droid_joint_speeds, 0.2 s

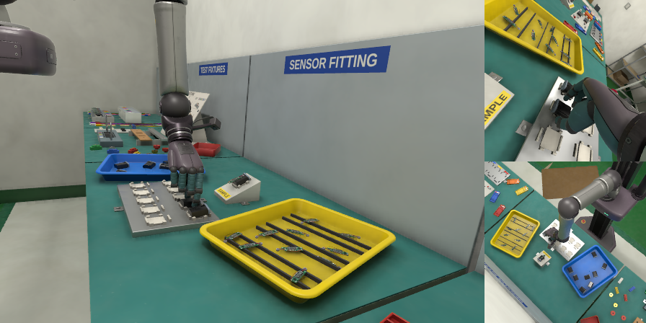R joints 3 71 -2 105 93 -35 -7, 430 -141 834, 0 0 -100, -2 -100 0, 25, tips 15 20 124, 15 75 126, 6 44 72, -10 41 62, -22 40 56. Torso joints 864. Base. Camera 208 -797 1096, 46 86 -23, 89 -46 7

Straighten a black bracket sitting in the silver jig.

[0.05, -0.32, -0.04, 0.25, -0.05, 0.04, -0.02, 0.74, 0.000, 0.000, 0.000, 0.001, -0.008, 0.000, 0.004, -0.001, 0.009, 0.000, 0.001, 0.009, 0.000, 0.000, 0.000, 0.000, 0.000, 0.000, 0.00]
